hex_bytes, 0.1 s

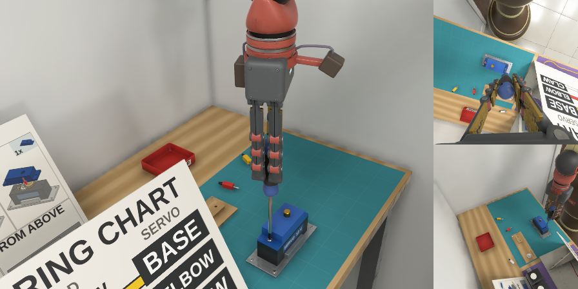R 61 392 545, 1 100 0, -29 0 -96, 32. Camera 613, -3 55 84, 100 5 0

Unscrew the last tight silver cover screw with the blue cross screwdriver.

7F67F77FA7F8802ACCD46
